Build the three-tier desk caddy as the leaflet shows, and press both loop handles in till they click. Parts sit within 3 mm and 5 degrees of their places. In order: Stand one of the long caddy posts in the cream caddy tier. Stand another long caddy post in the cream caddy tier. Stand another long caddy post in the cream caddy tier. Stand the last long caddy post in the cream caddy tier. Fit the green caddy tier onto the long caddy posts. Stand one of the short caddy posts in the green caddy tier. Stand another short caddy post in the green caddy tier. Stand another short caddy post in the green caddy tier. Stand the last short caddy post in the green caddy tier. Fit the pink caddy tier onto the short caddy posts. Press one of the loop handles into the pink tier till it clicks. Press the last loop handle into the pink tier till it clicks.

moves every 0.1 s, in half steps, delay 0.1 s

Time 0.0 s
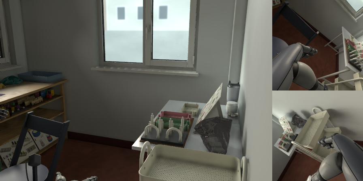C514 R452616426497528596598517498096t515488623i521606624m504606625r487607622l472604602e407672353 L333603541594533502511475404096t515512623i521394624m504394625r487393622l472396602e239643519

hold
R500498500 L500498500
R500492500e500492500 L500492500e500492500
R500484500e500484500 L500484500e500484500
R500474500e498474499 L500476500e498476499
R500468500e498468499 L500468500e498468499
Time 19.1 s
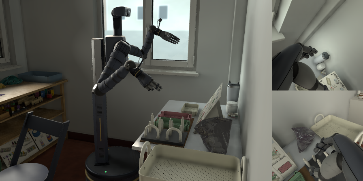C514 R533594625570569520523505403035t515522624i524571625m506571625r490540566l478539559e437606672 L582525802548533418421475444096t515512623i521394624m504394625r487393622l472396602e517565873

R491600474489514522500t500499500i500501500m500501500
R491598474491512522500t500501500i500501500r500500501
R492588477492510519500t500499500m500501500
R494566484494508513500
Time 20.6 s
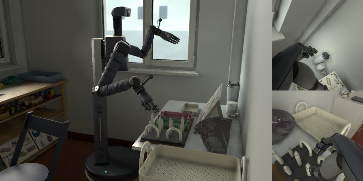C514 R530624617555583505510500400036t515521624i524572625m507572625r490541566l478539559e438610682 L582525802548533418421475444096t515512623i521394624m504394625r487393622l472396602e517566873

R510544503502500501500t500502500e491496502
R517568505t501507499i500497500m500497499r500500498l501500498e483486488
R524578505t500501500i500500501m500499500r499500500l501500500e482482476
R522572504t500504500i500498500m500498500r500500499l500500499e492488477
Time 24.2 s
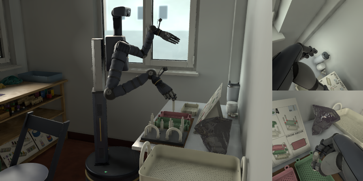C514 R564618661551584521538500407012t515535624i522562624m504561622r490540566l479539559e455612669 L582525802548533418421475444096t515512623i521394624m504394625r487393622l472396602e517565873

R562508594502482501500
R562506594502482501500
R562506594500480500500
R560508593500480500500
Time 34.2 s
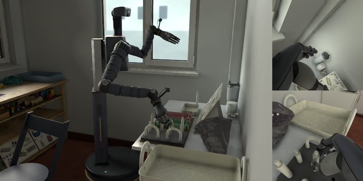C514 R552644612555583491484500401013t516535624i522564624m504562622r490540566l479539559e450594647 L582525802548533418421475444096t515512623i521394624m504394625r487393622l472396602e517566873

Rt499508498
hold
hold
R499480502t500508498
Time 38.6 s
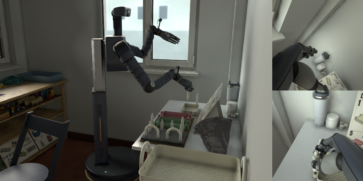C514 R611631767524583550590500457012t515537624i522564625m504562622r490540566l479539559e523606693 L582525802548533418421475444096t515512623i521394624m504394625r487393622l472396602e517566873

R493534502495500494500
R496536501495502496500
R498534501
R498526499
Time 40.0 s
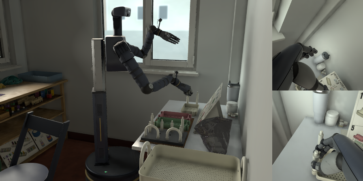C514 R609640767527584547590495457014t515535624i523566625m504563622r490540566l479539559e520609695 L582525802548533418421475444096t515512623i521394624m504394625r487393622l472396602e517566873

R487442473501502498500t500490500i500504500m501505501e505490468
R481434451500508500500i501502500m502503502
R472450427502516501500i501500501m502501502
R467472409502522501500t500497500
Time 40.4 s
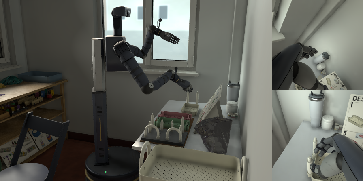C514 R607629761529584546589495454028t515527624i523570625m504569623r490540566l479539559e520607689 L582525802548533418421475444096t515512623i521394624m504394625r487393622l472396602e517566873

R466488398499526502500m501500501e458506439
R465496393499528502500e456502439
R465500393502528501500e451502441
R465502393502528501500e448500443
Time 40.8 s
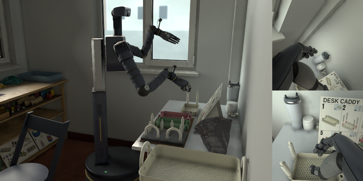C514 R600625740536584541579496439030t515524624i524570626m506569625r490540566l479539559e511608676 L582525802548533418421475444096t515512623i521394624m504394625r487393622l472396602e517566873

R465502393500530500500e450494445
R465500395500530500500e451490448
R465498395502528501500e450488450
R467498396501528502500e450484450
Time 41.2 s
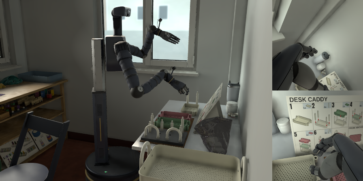C514 R593625717545583534564496423030t515524624i524570626m506569625r490540566l479539559e500607664 L582525802548533418421475444096t515512623i521394624m504394625r487393622l472396602e517565873

R467498396500528500500e452480452
R467500396500530500500e451478454
R467500396500530500500
R466498398500528500500
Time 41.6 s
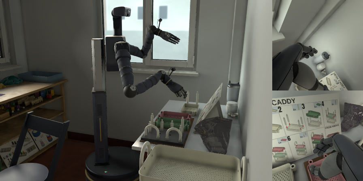C514 R585624694551583524547498412030t515524624i524570626m506569625r490540566l479539559e489603653 L582525802548533418421475444096t515512623i521394624m504394625r487393622l472396602e517566873

R466498398502528501500e451470460
R467498396502528501500e455468461
R467498396500528500500e455470468
R467498396500528500500e456472474
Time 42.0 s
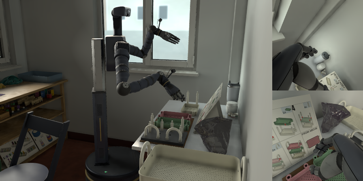C514 R578624671555582515527499404030t515524624i524570626m506569625r490540566l479539559e478597645 L582525802548533418421475444096t515512623i521394624m504394625r487393622l472396602e517566873

R467498396500530500500e458472479
R466498398500530500500e461476484
R468498398500528500500e464480489
R468502397500528500500e466486494
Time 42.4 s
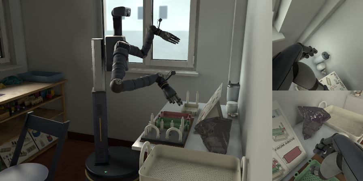C514 R571623648557582503506500400030t515524624i524570626m506569625r490540566l479539559e468591640 L582525802548533418421475444096t515512623i521394624m504394625r487393622l472396602e517565873

R472510398500528500500e473494498
R480520406500526500500e485500502
R499540433500518500500e504510507
R516560461500510500500e519518512
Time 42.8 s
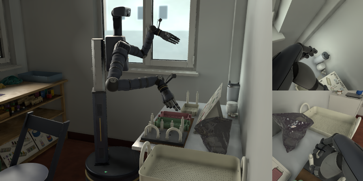C514 R565625626557582493487500401030t515524624i524570626m506569625r490540566l479539559e463589639 L582525802548533418421475444096t515512623i521394624m504394625r487393622l472396602e517566873

R527568481e529524515
R530562492498502499500e530526517
R524552497e526522516
R517540499
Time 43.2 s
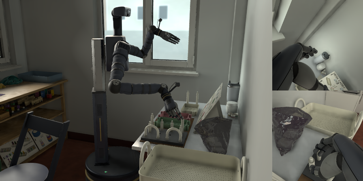C514 R570639620556582490482500402030t515524624i524570626m506569625r490540566l479539559e467594642 L582525802548533418421475444096t515512623i521394624m504394625r487393622l472396602e517566873

R508522500
hold
hold
hold
Rt499502501i499498500m499498500
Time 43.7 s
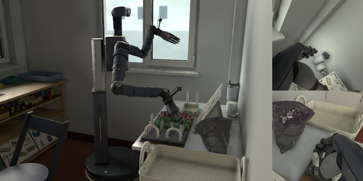C514 R572644620556582489482500402030t515524624i524570626m506569625r490540566l479539559e470596644 L582525802548533418421475444096t515512623i521394624m504394625r487393622l472396602e517565873

Rt500505500i499496499m499496499
Rt500506500i499496499m499496499
Rt501507499i499496499m499496498
Rt501507499i499496499m499496498
Rt501507499i500496499m499496498
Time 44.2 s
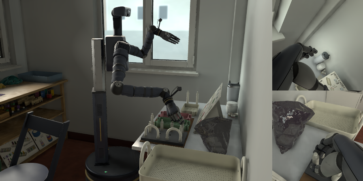C514 R572644620556582489482500402020t515530624i522565625m505565624r490540566l479539559e470596644 L582525802548533418421475444096t515512623i521394624m504394625r487393622l472396602e517566873

Rt501506499i500496499m499496498
Rt500507499i500496499m500496499
Rt500508498m500496498
Rt499508498
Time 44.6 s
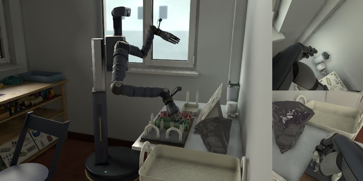C514 R572644620556582489482500402012t516534624i522562624m504561622r490540566l479539559e470596644 L582525802548533418421475444096t515512623i521394624m504394625r487393622l472396602e517566873

hold
hold
R500480500
R503460505
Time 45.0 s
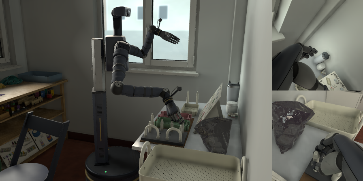C514 R572644620556582489482500402012t515535624i522562624m504561622r490540566l479539559e470596644 L582525802548533418421475444096t515512623i521394624m504394625r487393622l472396602e517565873

R511450524500492500500
R522450551500484500500e512486487
R533460577500476500500e521492492
R541472594500472500500e529502500
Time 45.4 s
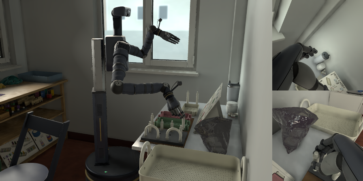C514 R575635626557582493487500401012t515535624i522562624m504561622r490540566l479539559e471594642 L582525802548533418421475444096t515512623i521394624m504394625r487393622l472396602e517566873

R543482601500470500500e533510508
R543488601500468500500e536512511
R545492601502468501500e539514516
R545492601502468501500e544516521
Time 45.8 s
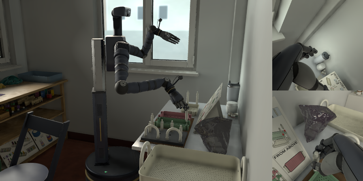C514 R584630647557582505509499400012t515535624i522562624m504561622r490540566l479539559e478595643 L582525802548533418421475444096t515512623i521394624m504394625r487393622l472396602e517566873

R544492603500468500500e545518524
R544494603500468500500e546518526
R545494601500470500500e548516529
R545496601502470499500e548516533
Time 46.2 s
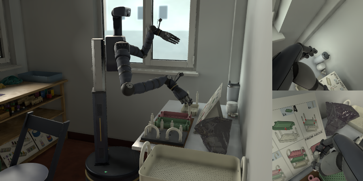C514 R594629669554582518532499405012t515535624i522562624m504561622r490540566l479539559e488599648 L582525802548533418421475444096t515512623i521394624m504394625r487393622l472396602e517566873

R545498601502468499500e548516535
R545498601500468500500e549514538
R543500601500470500500e551510540
R541504594500472500500
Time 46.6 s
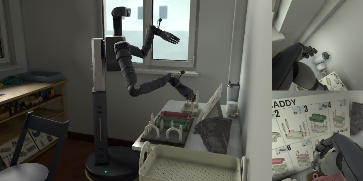C514 R603628692548582530553500415012t515535624i522562624m504561622r490540566l479539559e499602656 L582525802548533418421475444096t515512623i521394624m504394625r487393622l472396602e517566873

R531510572500478500500
R521512548501484498500
R510510522
R503502505502498501500
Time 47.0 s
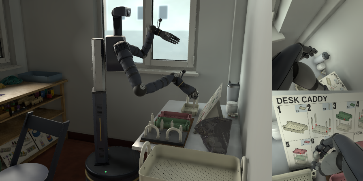C514 R610630708543582537566499425012t515535624i522562624m504561622r490540566l479539559e507604664 L582525802548533418421475444096t515512623i521394624m504394625r487393622l472396602e517565873

hold
hold
R498512501498500501500
R497524503495500503500
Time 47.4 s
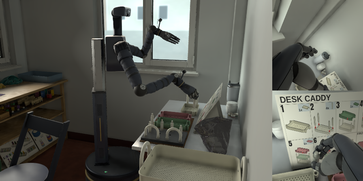C514 R611630709542582538567500426012t515535624i522562624m504561622r490540566l479539559e507604664 L582525802548533418421475444096t515512623i521394624m504394625r487393622l472396602e517565873

R497534503
R499538502498500501500
R500534500
R500524500
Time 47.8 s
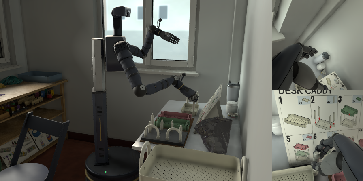C514 R610637710541584536567499426012t515535624i522562624m504561622r490540566l479539559e506606666 L582525802548533418421475444096t515512623i521394624m504394625r487393622l472396602e517565873

R498512499
hold
hold
hold
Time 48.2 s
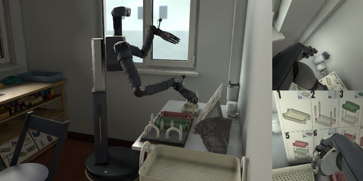C514 R610640710541584536567499426012t515535624i522562624m504561622r490540566l479539559e506607667 L582525802548533418421475444096t515512623i521394624m504394625r487393622l472396602e517565873

hold
hold
R501502498
hold
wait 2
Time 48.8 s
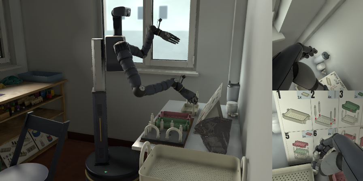C514 R610640709541584536567499426012t515535624i522562624m504561622r490540566l479539559e506606667 L582525802548533418421475444096t515512623i521394624m504394625r487393622l472396602e517565873

R502500501t500504499i500498499m500498499
Rt499500500i500499500m500500501
R500498500t500498500i500502500m500502500
R498494499t500497500i500503500m500503500
R497478497t500496500i500504500m500504500e504492487
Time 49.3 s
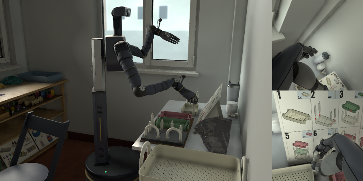C514 R610640709541584536567499426015t515533624i522564624m504562622r490540566l479539559e506606667 L582525802548533418421475444096t515512623i521394624m504394625r487393622l472396602e517566873

R490460491t500492500i500505501m500505501e503486478
R475440478t500492500i501503501m501505502e491482466
R458434465500502500500m502503502e476478453
R436450447500504500500i501501500m502502502e454474436
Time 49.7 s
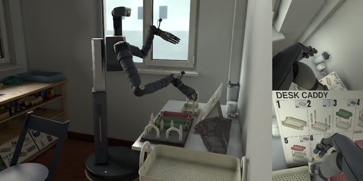C514 R607630706541584536567499426028t515525624i523569625m504568624r490540566l479539559e505604662 L582525802548533418421475444096t515512623i521394624m504394625r487393622l472396602e517565873

R422472433500504500500
R414488426500504500500m501501501
R412494425500504500500
R414498426502504501500
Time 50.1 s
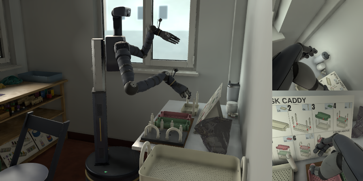C514 R590625692542584534564499423030t515524624i524569625m506570625r490540566l479539559e492597647 L582525802547533418421475444096t515512623i521394624m504394625r487393622l472396602e517566873

R414500426502506501500e414418430
R416500431e415414441
R421498435499504502500e403442469
R420496434499504502500e379480505
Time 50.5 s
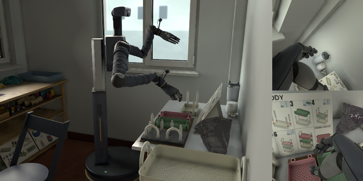C514 R571624677543584534562499422031t515524624i524569625m506570625r490540566l479539559e472581633 L582525802547533418421475444096t515512623i521394624m504394625r487393622l472396602e517566873

R415498428500506500500e364484522
R410500425500506500500e366474531
R412498424498506499500e368482550
R412496424498506499500e372492570
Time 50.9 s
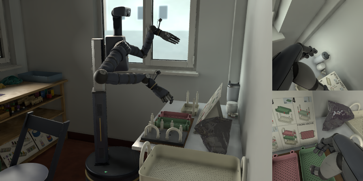C514 R553624661544584532559500419031t515524624i524569625m506570625r490540566l479539559e445576636 L582525802548533418421475444096t515512623i521394624m504394625r487393622l472396602e517566873

R412498425500506500500e385490576
R412500425499506502500e403482573
R414500426500506500500e419486576
R417504429500504500500e434502580
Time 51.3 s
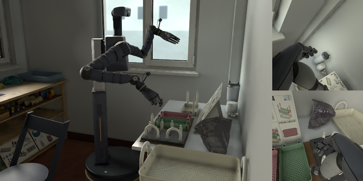C514 R534623645545584530556500417031t515524624i524569625m506570625r490540566l479539559e421572651 L582525802548533418421475444096t515512623i521394624m504394625r487393622l472396602e517566873

R422514433500504500500e452514577
R451536456500504500500e481538563
R484558483e507566552
R511568503e526586552
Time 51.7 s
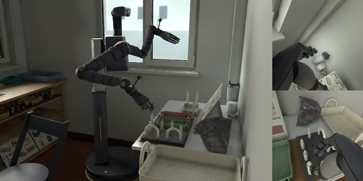C514 R521628633546584529553500415031t515524624i524569625m506570625r490540566l479539559e410575667 L582525802548533418421475444096t515512623i521394624m504394625r487393622l472396602e517565873

R522568511e534582546
R521558513
R517546513
R510526507
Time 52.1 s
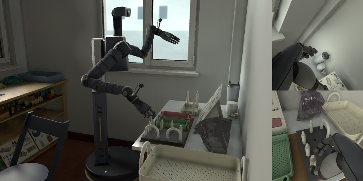C514 R525642635546584529553500415031t515524624i524569625m506570625r490540566l479539559e416591675 L582525802548533418421475444096t515512623i521394624m504394625r487393622l472396602e517566873

R503510503
hold
hold
hold
hold
